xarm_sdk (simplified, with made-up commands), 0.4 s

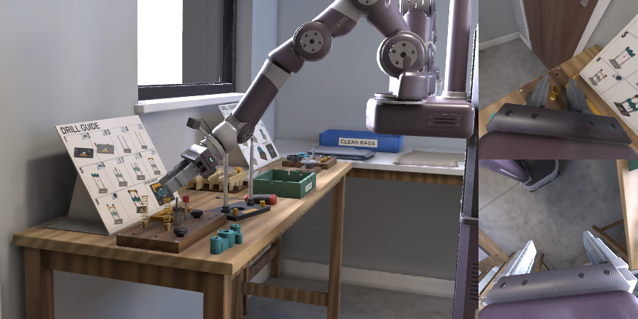R 50 -462 306, 0 0 -100, 96 -27 0, 94. L 560 387 134, 56 58 -59, 72 -70 0, 36. Base. Camera -83 1644 407, 34 -93 -15, -94 -35 2
right.set_servo_cartesian([50.3, -461.6, 305.8, 179.8, -0.1, 74.5])
right.set_gripper_position(850)
left.set_servo_cartesian([559.8, 387.3, 134.2, 179.7, -54.0, 46.1])
left.set_gripper_position(329)
base.move(0.0, 0.0, 0.0)

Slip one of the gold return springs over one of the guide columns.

right.set_servo_cartesian([50.9, -461.5, 305.7, 179.9, -0.2, 74.5])
left.set_servo_cartesian([558.4, 386.2, 96.5, 179.6, -54.0, 46.2])
base.move(0.1, 0.0, 0.0)
